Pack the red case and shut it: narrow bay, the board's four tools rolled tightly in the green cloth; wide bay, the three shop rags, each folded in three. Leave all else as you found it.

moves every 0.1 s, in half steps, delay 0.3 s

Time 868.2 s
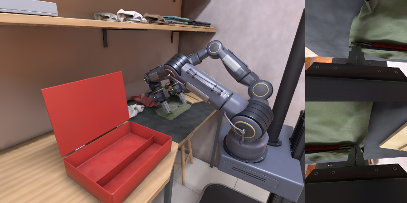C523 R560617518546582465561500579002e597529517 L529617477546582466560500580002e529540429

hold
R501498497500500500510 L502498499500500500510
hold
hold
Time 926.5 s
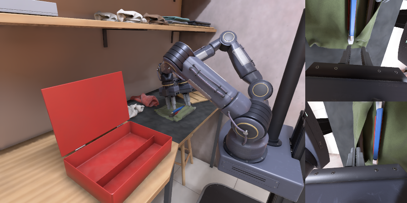C523 R559609491527594477429535561002e611516515 L532609476519597483573474437026e527528411

hold
R505500497499500506500 L509500499509500489500
R508500497499500510500 L518502498520500479503
R508500497498500511500 L519504497524500474500
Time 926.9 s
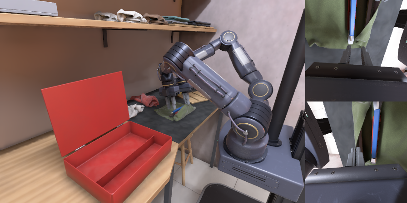C523 R558608492526594478429534561002e612516515 L532609476519597483573474437026e527528411

R507500496498500511500 L521504498524500474500
R507500496496500512500 L521504498522502476500
R508500494497500514500 L521502498523502477503
R509500496499500513500 L521502498525500476500
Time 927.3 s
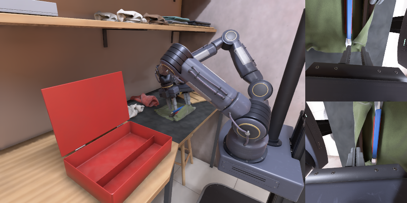C523 R559608491521595477427531561002e615515515 L535610475531595493570473434026e524529405

R508500497498502511500 L521502498523500477500
L513500498514500486500
R502498499499500503500
R502498499
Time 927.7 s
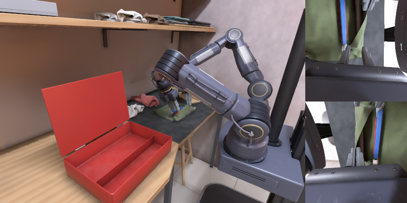C523 R561609490513596475424526560002e620513516 L539611475547588508565472429030e519534396

hold
hold
hold
hold
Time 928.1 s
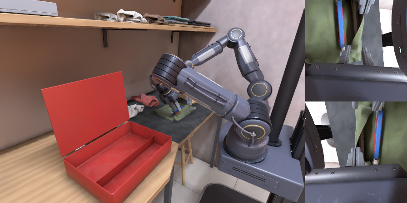C523 R561609490510596474424524560002e622512516 L541611475552584514563473427030e517536393

R502500499
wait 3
L508504504499500498500
L516506509498502497500
L519508511
L518508509499502498500
L517508508
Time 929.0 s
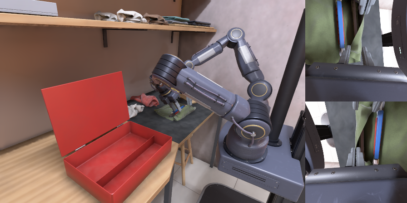C523 R561609490510596474424524560002e622512516 L542612476553584513563472427030e517536394

L516508506
L517508503
L516508502e496510505
L515504497
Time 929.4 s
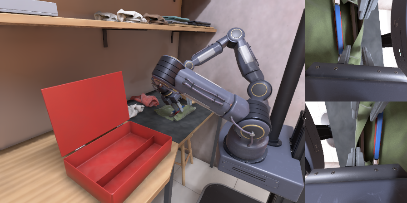C523 R561609490510596474424524560002e622512516 L545614478554583512561470427030e517538397

L514502493
L513498491500500500500
L512498492500500500492
L508500497
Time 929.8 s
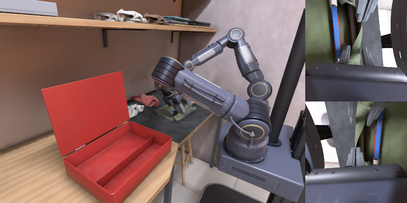C523 R561609490510596474424524560002e622512516 L548615478554583512561470427030e516539398

L499502503500500500484
L496502505
L494502506500500500487
L496502505
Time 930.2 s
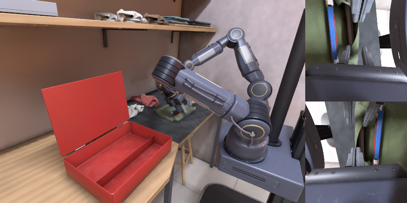C523 R561609490510596474424524560002e622512516 L550615477554583512561470427030e517538397

L496502505500500500495
L496500505
L496500505
L499500503
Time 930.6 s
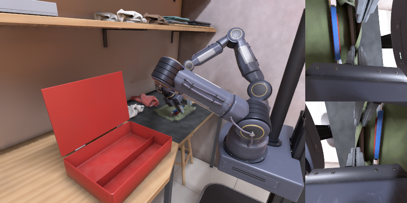C523 R561609490510596474424524560002e622512516 L549616479554583512561470427002e516539398

hold
hold
hold
hold
L502492496497500507500
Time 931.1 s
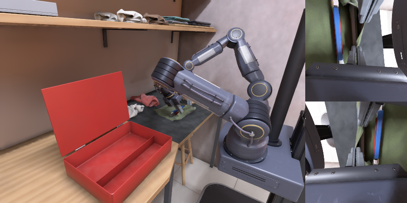C523 R561609490510596474424524560002e622512516 L548616480555583512561470427002e516540399

L502486492493498512500
L503482491491498516500
L503482491491496516500
L503482491492496517500
L503482491492498517500
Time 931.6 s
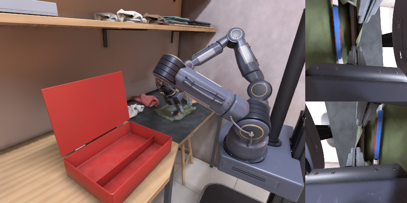C523 R561609490510596474424524560002e622512516 L548615479550586510564471428002e518537400

L503482491491498516500
L502482492491498516500
L501490494495498511500
hold
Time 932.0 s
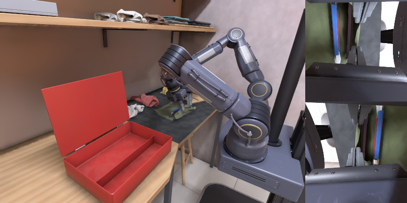C523 R561609490510596474424524560002e622512516 L548611477539592505568475431002e522530401

hold
hold
hold
hold
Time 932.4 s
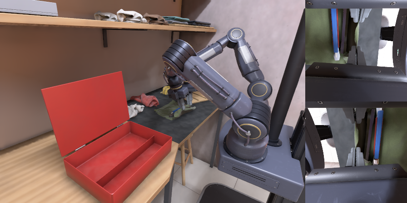C523 R561609490510596474424524560002e622512516 L548610476534594503570477433002e526526402

L503498498
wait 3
R505498497500500500510
R508496494500500500516
R510496493
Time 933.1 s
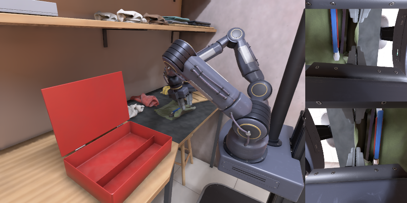C523 R561609490510596474424524560002e622512516 L549609476534594503570477433002e526526402

R510498493498500501518
R508504502487500506500
R508508512476498511500
R508512516471498515500
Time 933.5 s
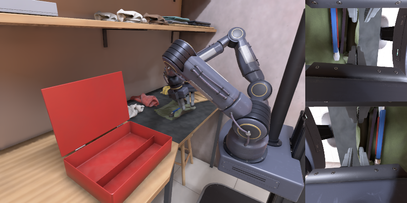C523 R563609489510596474424524560020e623511516 L549609476534594503570477433002e526526402

R508514516470498516503
R506512513475498512500
R506512513481498511500
R507510510486498507500
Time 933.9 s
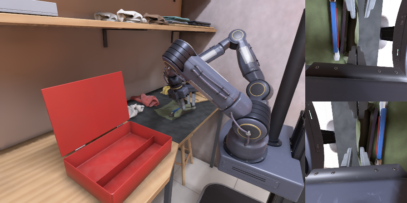C523 R564611492503591458421528555023e627514521 L549609476534594503570477433002e526526402

R508508512487498509500
R507508510487498509500
R505508511487500509495
R502506506
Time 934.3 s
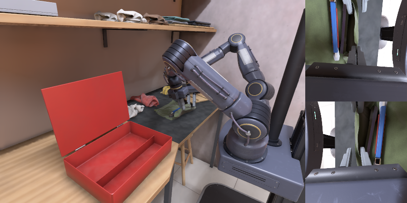C523 R565613495497584446418529550023e631519527 L549609476534594503570477433002e526526402

R498504504498500501489
R496502501
R496500501500500500496
R496500501
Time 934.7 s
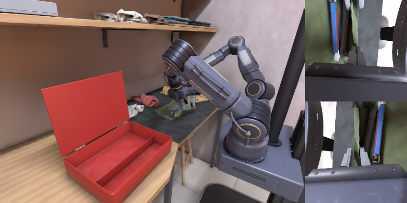C523 R566615497493580440417529547013e634523532 L549609476534594503570477433002e526526402

R496500501500500500495
R497502502
R497502502
R497500499
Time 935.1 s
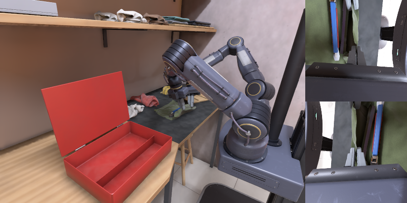C523 R565615497494580440417529547002e633524532 L549609476534594503570477433002e526526402

R499498498
hold
hold
hold
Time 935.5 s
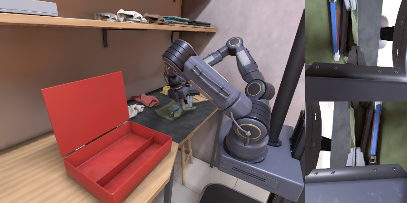C523 R564616498494580440417529547002e632525532 L549609476534594503570477433002e526526402

R503494498509500496500
R506490498516502492500
R507488496520502491500
R506488498520502491500
R506488498520502491500
R508486497520504491500
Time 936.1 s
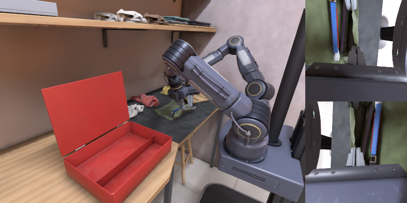C523 R564615498496583445418529549002e632522530 L549609476534594503570477433002e526526402

R508486497523504492500
R506488498520502491500
R503492498513502494500
L500500500
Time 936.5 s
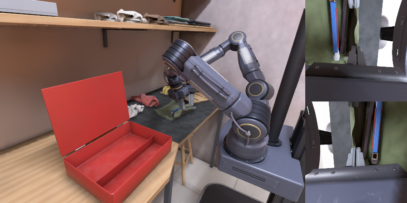C523 R565612498500591458421526555002e631516524 L549609476534594503570477433002e526526402

R502498499501500502500
hold
hold
hold
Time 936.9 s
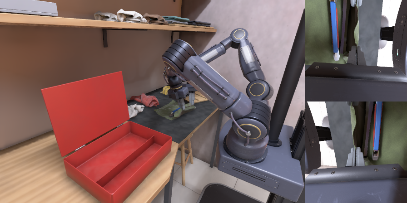C523 R566611498504594466423524559002e629513520 L549610476534594503570477433002e526526402

R500494500504500495500 L500498500493500504500
R498488501508500490500 L498496501488500508500
R497484502511500488500 L498496501486500507500
R497484502511500488500 L496498501486500507500
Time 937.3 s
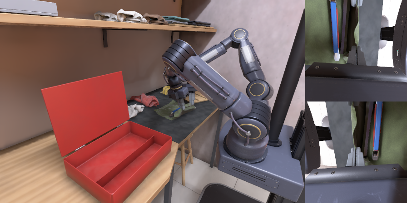C523 R566611498503594467422523558002e630512520 L549610476534594503570477433002e526526402

R497484502510500486500 L496498501486500507500
R498488504507500486500 L494496502487500506500
R493490504504500488500 L493496504487502502500
R490492507499500488500 L490496507489502498500
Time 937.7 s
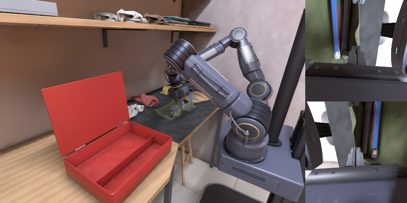C523 R565608498511596473424526560002e626512518 L548609477529595494571474435002e528525407

R488494508497500488500 L487496509489500495500
R488496508495498489500 L484494508488500493500
R487496509494498487500 L485494510488500493500
R489496509495500489500 L488494511491500494500
